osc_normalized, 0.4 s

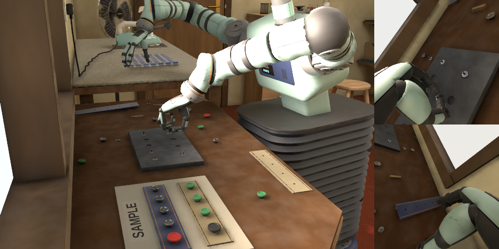R 521 -296 163, 0 0 -100, 91 42 0, 81, tips 13 -10 103, 18 89 104, 3 90 105. L 565 126 46, 0 -1 -100, -87 50 -1, 3, tips 15 -27 91, 16 -48 92, 5 -37 54. Base. Camera 926 990 406, -40 -85 -34, -91 42 0

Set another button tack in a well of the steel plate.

[0.000, 0.000, 0.000, 0.000, 0.000, 0.000, -1.00, 0.000, 0.000, 0.000, 0.000, 0.000, 0.000, 0.000, 0.000, 0.000, -0.004, -0.010, -0.040, 0.000, 0.000, 0.000, 1.00, 0.000, 0.000, 0.000, 0.000, 0.000, 0.000, 0.000, 0.000, 0.000, 0.000, 0.000, 0.000]
